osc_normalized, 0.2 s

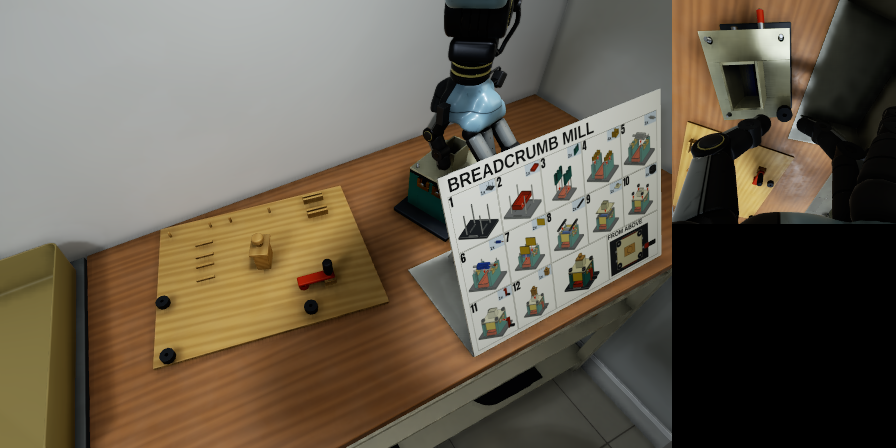R 636 -114 170, -5 -1 -100, -98 -20 5, 35, tips 0 -30 176, 30 124 157, 0 28 178, -30 124 157. Base. Camera 220 311 653, 62 -25 -74, -45 -89 -8

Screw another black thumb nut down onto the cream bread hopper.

[0.032, 0.048, 0.029, 0.001, -0.001, 0.320, 0.54, 0.000, 0.000, 0.000, 0.000, 0.000, 0.000, 0.000, 0.000, 0.000, 0.000, 0.000, 0.000, 0.000, 0.000, 0.000]
